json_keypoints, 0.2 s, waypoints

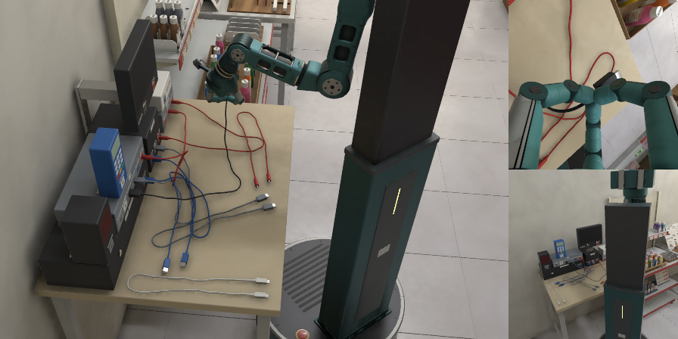R 385 182 136, 32 -32 -89, -23 -94 26, 1, tips 0 -6 137, 7 4 134, -10 6 136. Base. Camera -850 950 1220, 59 -42 -69, -57 -82 1
{"arm": {"points": [347.3, 220.8, 243.2, 387.7, 191.7, 133.5, 382.8, 172.2, 138.8], "thumb": [0.0, -6.3, 137.3], "index": [7.4, 4.3, 134.2], "middle": [-9.8, 5.6, 136.5]}, "base": [0.0, 0.0, 0.000]}

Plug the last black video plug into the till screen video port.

{"arm": {"points": [330.1, 248.0, 255.3, 373.8, 228.8, 144.5, 374.6, 205.2, 151.6], "thumb": [0.0, 11.7, 122.3], "index": [-8.6, -4.7, 119.2], "middle": [11.2, -6.3, 116.5]}, "base": [-0.1, 0.0, 0.000]}
